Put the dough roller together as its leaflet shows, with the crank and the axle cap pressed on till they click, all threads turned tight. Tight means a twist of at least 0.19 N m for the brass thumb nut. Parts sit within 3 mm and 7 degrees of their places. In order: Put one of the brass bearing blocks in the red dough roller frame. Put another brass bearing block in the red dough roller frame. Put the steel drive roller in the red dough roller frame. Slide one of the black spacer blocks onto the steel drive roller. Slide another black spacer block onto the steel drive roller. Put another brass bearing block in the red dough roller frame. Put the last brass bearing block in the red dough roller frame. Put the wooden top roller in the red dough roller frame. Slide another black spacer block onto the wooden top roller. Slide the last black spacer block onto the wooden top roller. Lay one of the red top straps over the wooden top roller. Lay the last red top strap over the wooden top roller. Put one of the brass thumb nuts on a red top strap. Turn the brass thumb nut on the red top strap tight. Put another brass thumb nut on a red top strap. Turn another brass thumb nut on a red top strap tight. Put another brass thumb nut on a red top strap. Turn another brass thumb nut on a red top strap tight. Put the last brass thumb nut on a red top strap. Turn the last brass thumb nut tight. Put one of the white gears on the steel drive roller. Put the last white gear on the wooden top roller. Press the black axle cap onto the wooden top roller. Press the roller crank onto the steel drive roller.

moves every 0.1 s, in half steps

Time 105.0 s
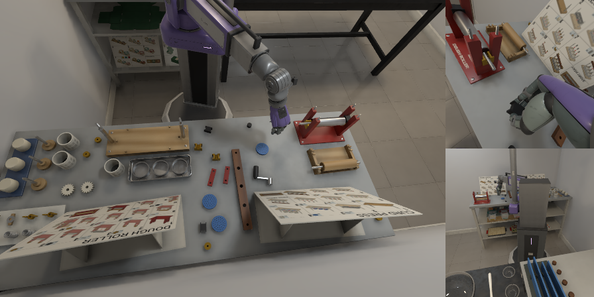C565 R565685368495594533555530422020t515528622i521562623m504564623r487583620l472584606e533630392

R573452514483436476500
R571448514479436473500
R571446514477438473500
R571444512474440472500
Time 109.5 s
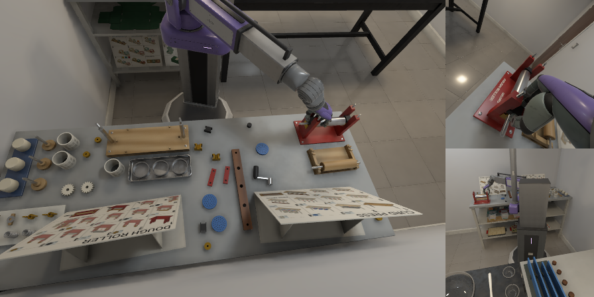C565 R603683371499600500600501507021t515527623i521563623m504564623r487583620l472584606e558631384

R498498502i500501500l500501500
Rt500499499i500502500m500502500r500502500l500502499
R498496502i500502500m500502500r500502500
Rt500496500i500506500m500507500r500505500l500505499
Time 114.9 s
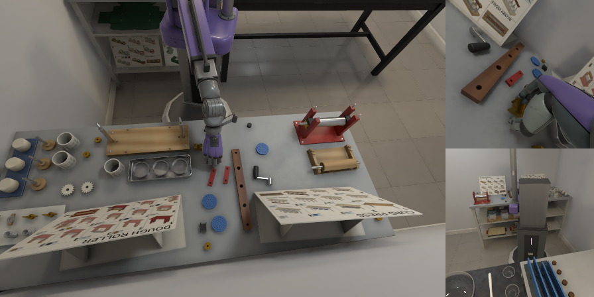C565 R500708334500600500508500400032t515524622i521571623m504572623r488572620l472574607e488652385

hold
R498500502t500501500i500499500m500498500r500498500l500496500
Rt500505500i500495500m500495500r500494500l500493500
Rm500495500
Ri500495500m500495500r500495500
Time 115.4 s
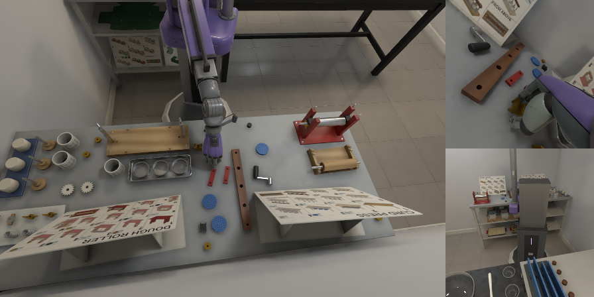C565 R500708334500600500508500400026t515527622i521567623m504568623r488567620l472568608e488652385

Rt501506498i500496499m500498499r500498500
Rt503522492i499488497m500494498r500497500l500497500
Rt503526489i499486496m500493497r500496500l500496500
Rt503526489i499484496m500492497
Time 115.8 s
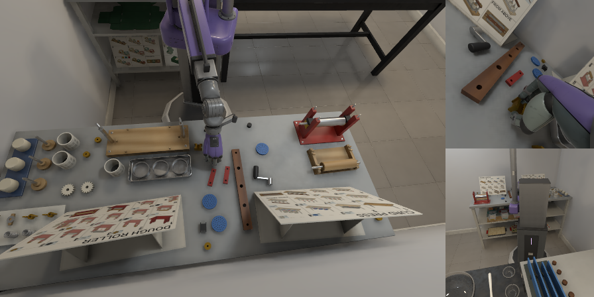C565 R500709334500600500508500400018t515533620i521565623m504565622r488562620l472564607e488653385

Rt503524489
Rt502523490m501491497r500499500l500499500
Rt502519492i500486496m501492497r500499500
Rt501515494i500488497m501493498
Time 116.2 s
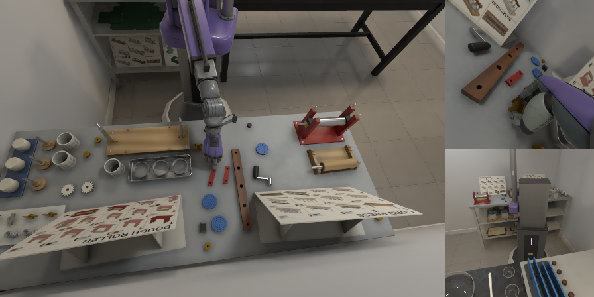C565 R500709334500600500508500400018t515533621i521565623m504566622r488561620l472563607e488653385

Rm500493498r500509500l501511500
Ri499489497r501510500l501516499
Rr501510500l501516499
Rt502516494r500512500l500510499
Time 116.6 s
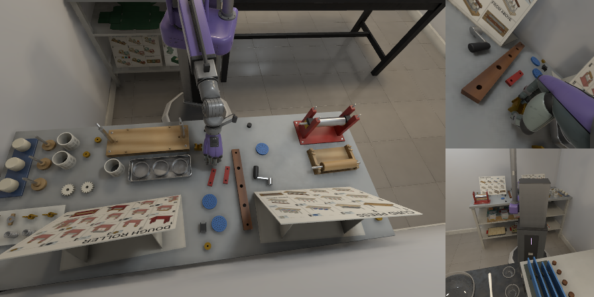C565 R500708334500600500508500400018t515532621i521565623m504565623r488572620l473580607e488653386

Rr499512500l500506499
Rr499509500
hold
hold
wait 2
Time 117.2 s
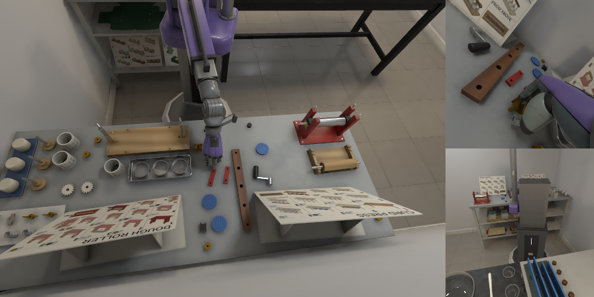C565 R500709334500600500508500400018t515532621i521565623m504565623r487583620l473584606e488653386

R502480500
R510462499500496500500
R535452497500488500500
R561454494500480500500
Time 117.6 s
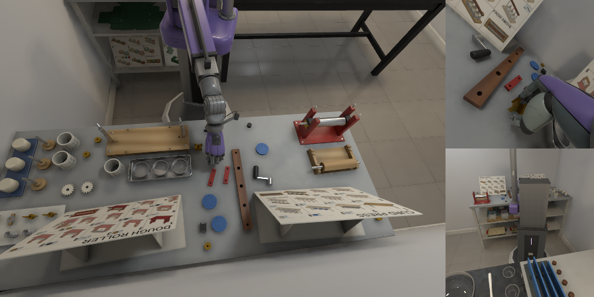C565 R504703334499600500511500401018t515532621i521565623m504565623r487583620l473584606e490648385

R590460494500472500500
R609464497500466498500
R623466501498460498500
R631466504498458498500
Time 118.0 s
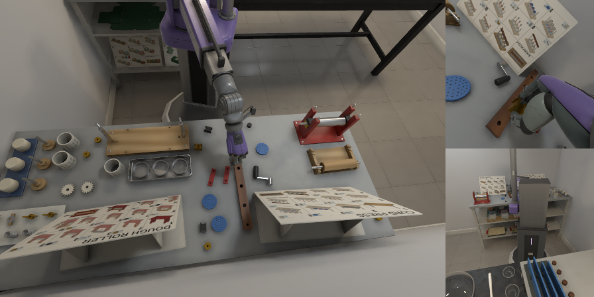C565 R522696333499600500531501405018t515532621i521565623m504565623r487583620l473584606e504642381

R630468510496458497500
R631468516497458495500
R630468522497458495500
R630466526495460495500
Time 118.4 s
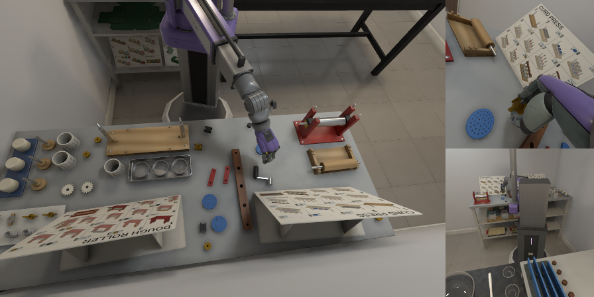C565 R553689335500600498561498420018t515532621i521565623m504565623r487583620l473584606e521637378

R629464530495460495500
R624464535495460493500
R624462539493460493500
R623458545493460493500
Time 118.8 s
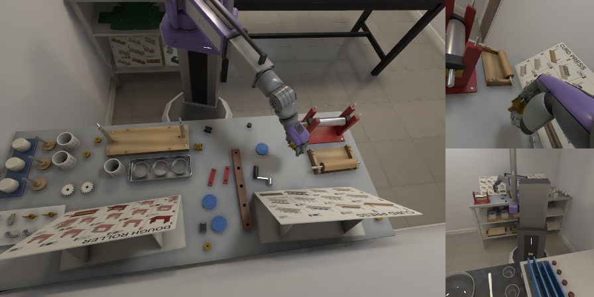C565 R580682341504600494581493441018t515532621i521565623m504565623r487583620l473584606e539633378

R620458551493460493500
R620458555491460491500
R615456558491462491500
R613456560491464491500
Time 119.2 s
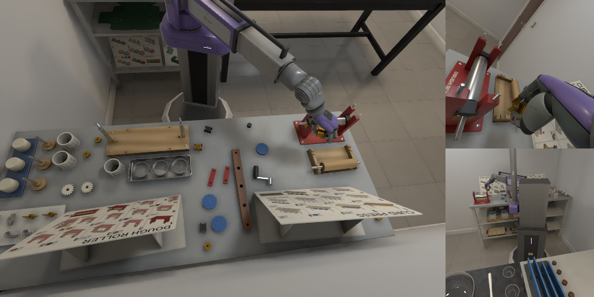C565 R606674351510599490593487466018t516532621i521565623m504565623r487583620l473584606e556627381

R610456563491464491500
R608456567491464491500
R601460570491464489500
R590466567491468489500
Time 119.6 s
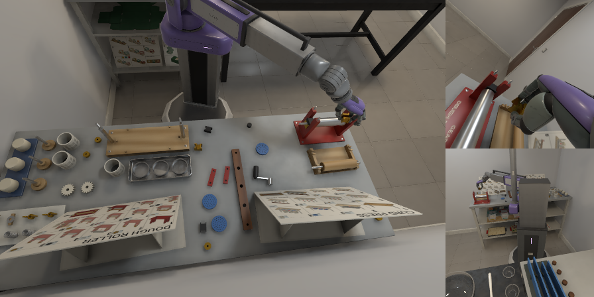C565 R626666363517598487598481489018t516532621i521565623m504565623r487583620l473584606e573622387

R573476558493474491500
R562484551495478491500
R544498536497484494500
R527508524499490496500
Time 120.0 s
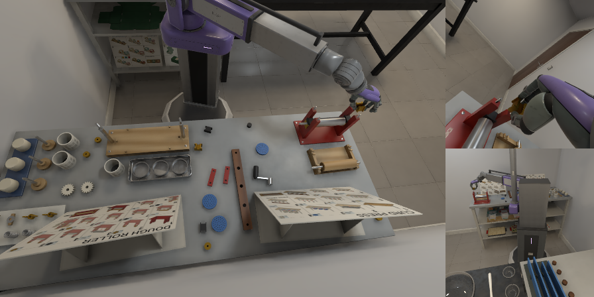C565 R643663375525596486597476509018t516532621i521565623m504565623r487583620l473584606e583621391

R511508512
R501502504500498498500
hold
hold
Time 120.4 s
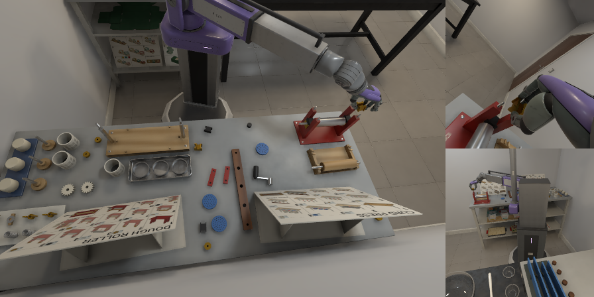C565 R644664376527595486596475511018t516532621i521565623m504565623r487583620l473584606e584623392

hold
R497516504498498500500
R495534503498496500500
R495532503498496500500
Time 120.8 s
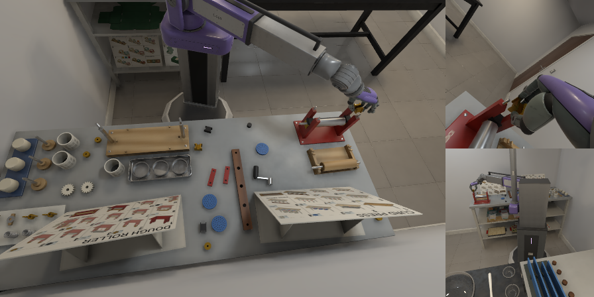C565 R644669376527595486596475513018t516532621i521565623m504565623r487583620l473584606e584626392

R496520501
R497508504
R497502506502500500500
R497498504510498501500
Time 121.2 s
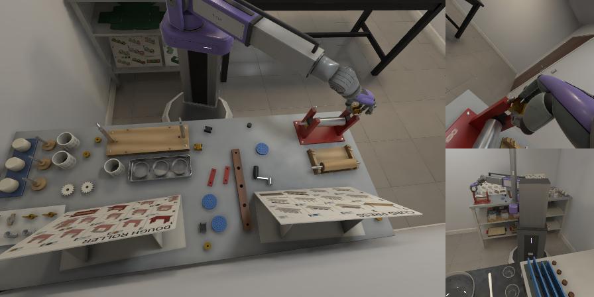C565 R644671377527595487596475514018t516532621i521565623m504565623r487583620l473584606e584629392

R498498498518494502500
R499498492522494503500
R501500492522494501500
R503498496514496500500
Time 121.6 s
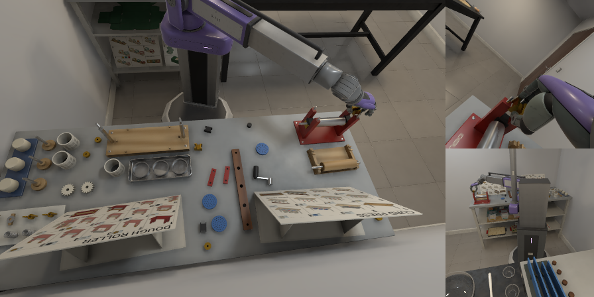C565 R644671376526596502595474514018t516532621i521565623m504565623r487583620l473584606e585629385

R504498499506498503500
R504496501501500510500
R504498501498500518500
R504500503497500522500l499501500
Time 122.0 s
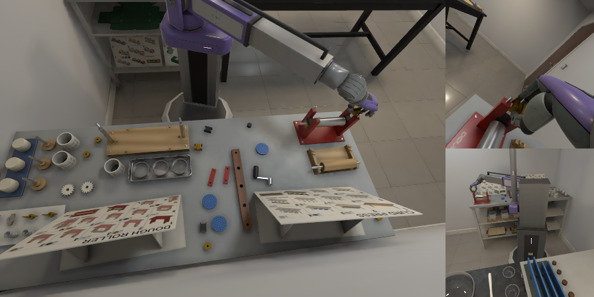C565 R645672376517598503597482514018t516532621i521565623m504565623r487583620l473584606e589627383

R504500503497500524500
R504502501497500524500
R504506501495500524500
R502514502
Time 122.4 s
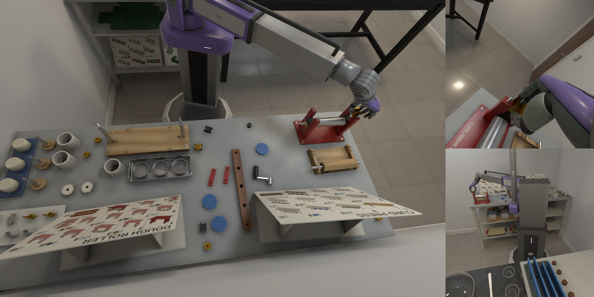C565 R646673376501600500599499514018t516532621i521564623m504565623r487583620l472584606e597624384

R498520502
R498526502500500500500
R498528500
R498524500
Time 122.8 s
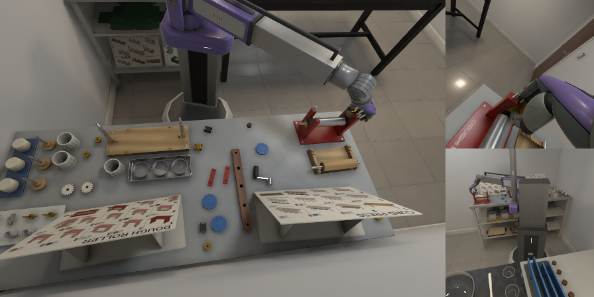C565 R646679376500600500599500514018t516532621i521564623m504565623r487583620l472584606e598628384

R498518502
R498508502
hold
hold
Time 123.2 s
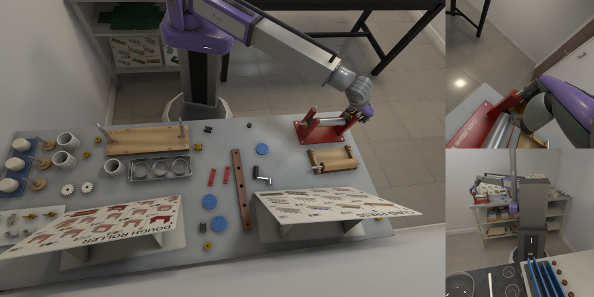C565 R646681376500600500599499514018t516532621i521564623m504565623r487583620l472584606e598631384

hold
hold
Rt501513496i500492498m500495498
R500498502t500504499i500497500m500498500
Rt500499500i500501500m500501500
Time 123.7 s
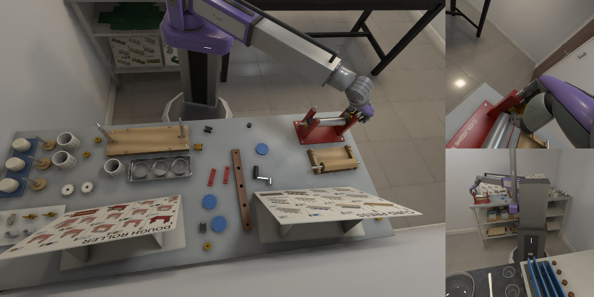C565 R646681376500600500599499514020t515531621i521565623m504565623r487583620l472584606e598631384

R498496500r500501500l500501500
Ri500501500m500501500r500502500l500502500
R498494500t500500499i500501500m500501500r500502500
R498494502t500497500i500503500m500503500r500504500l500503499
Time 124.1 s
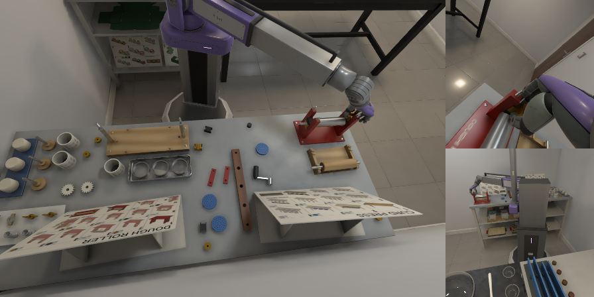C565 R646681376500600500599499514023t515529621i521567623m504567623r487585620l472586605e598630384

R498492502t500496500i500503500m500503500
R498484502m500503500r500501500l500501500
R498472500i500502500m500503500r500499500l500499500
R498452500t500498501i500502500r500498500
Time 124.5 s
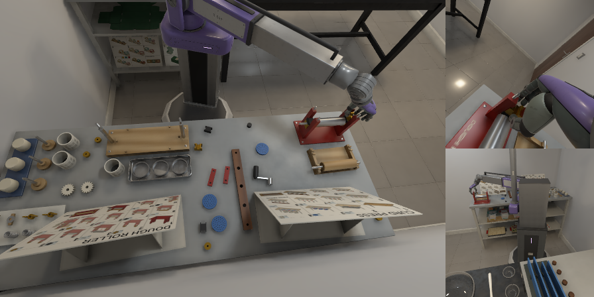C565 R646677376500600500599500514030t515526621i521570623m504571623r487586620l472587605e598628384

R498438502t500498501i500502500r500497500l500498501
R498436502t500498501l501497501
R498448502r500497500
R498466500r500497500l500498501
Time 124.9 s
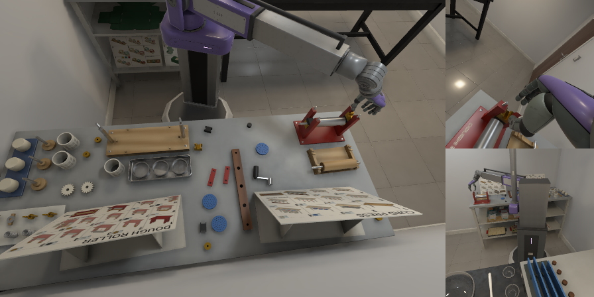C565 R646665376501600500599499514033t515523622i521572623m504572623r487583620l473584606e598618384

Rr500497500l500498501
Rr500497500l500498501
Rl500497501
Rr500497500
R494488497500502502500t500498500i500502500m500503500r500500499l500499500
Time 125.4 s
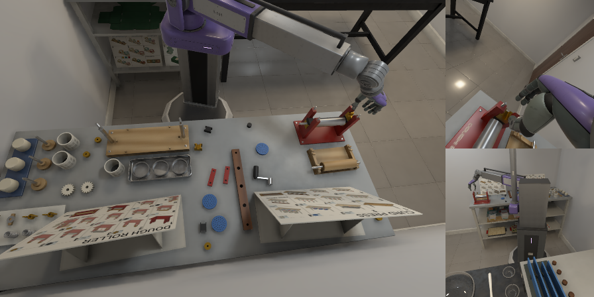C565 R645665376500600500599500514034t515523622i521572623m504572623r487579620l472580607e598616384

R489472492500504502500r500499500
R470466480500508502500r500499500l500499500
R448472467499516506500r500498500
R424490451499524508500r500498500l500498500
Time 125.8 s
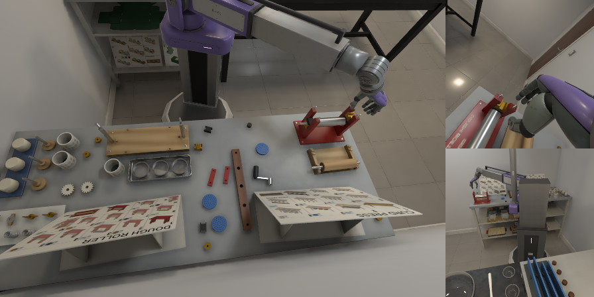C565 R638659371497600500600503505038t515521622i521574623m504574623r487578619l472579607e593611382

R405506439499530510500r500497500l500498501
R394520435498532512500l500497501
R386528434496534512500
R383534440496534512500l500499500
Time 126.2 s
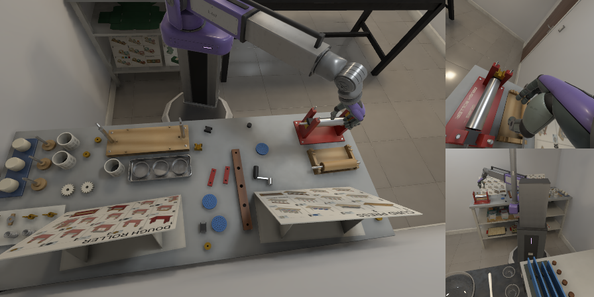C565 R615664358490600500598510482038t515521622i521574623m504574623r487575620l472576607e577613377

R379538441496536512500
R376536447496536512500
R376534451496534512500
R371534456494536511500
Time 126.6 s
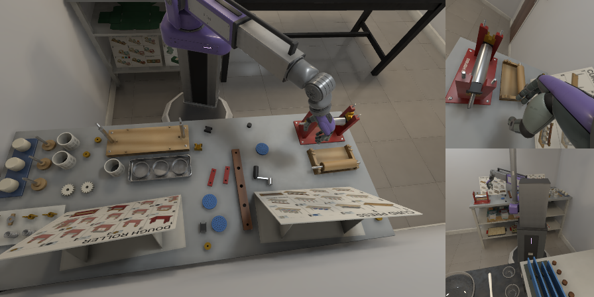C565 R589672347483599502589516458038t515521622i521574623m504574623r487575620l472576607e557619374

R372532460494536511500
R368532464494536511500
R367530470494536511500
R364528475495536509500
